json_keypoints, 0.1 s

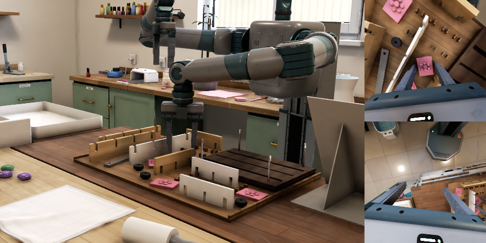R 468 -232 273, 0 0 -100, 0 100 0, 128. L 614 225 28, 0 0 -100, -86 51 0, 62. Base. Camera 1249 1432 425, -46 -87 -21, -89 46 3
{"right": {"points": [468.2, -232.2, 393.4, 468.0, -306.1, 273.3, 468.0, -158.1, 273.4]}, "left": {"points": [614.3, 225.9, 147.6, 578.6, 246.3, 27.7, 649.0, 204.4, 27.6]}, "base": [0.0, 0.0, 0.000]}

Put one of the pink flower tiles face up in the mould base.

{"right": {"points": [467.8, -232.2, 393.5, 467.7, -306.1, 273.4, 467.7, -158.1, 273.5]}, "left": {"points": [614.5, 226.2, 144.7, 578.9, 246.6, 24.7, 649.4, 204.7, 24.7]}}
